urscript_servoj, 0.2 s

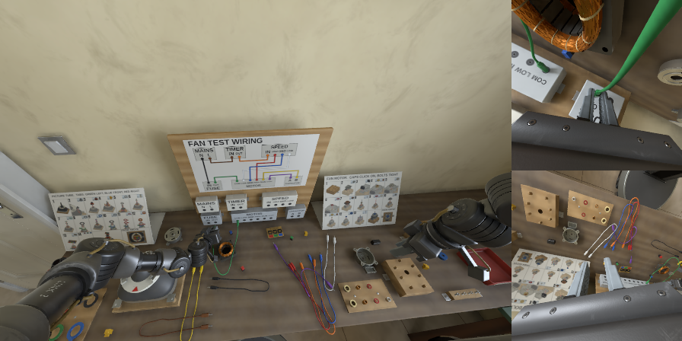R joints 90 89 -94 138 -77 -7 109, 324 -448 352, 17 10 -98, -49 87 0, 28. L joints 49 24 -118 73 27 -44 108, 596 171 66, 81 -13 -57, -2 97 -25, 11. Torso joints 921. Base. Camera 134 -6 864, 74 -6 -67, -7 -100 0
servoj([1.5732, 1.5531, -1.6444, 2.4168, -1.3356, -0.1220, 1.9080]) # right
rq_move(191) # right
servoj([0.8568, 0.4190, -2.0590, 1.2709, 0.4716, -0.7608, 1.8767]) # left
rq_move(230) # left
set_torso([0.921])
set_base([0.000, 0.000, 0.0000])

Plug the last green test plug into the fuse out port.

servoj([1.5724, 1.5525, -1.6451, 2.4168, -1.3349, -0.1230, 1.9083]) # right
servoj([0.8529, 0.4076, -2.0470, 1.2349, 0.4500, -0.7408, 1.8922]) # left
rq_move(254) # left
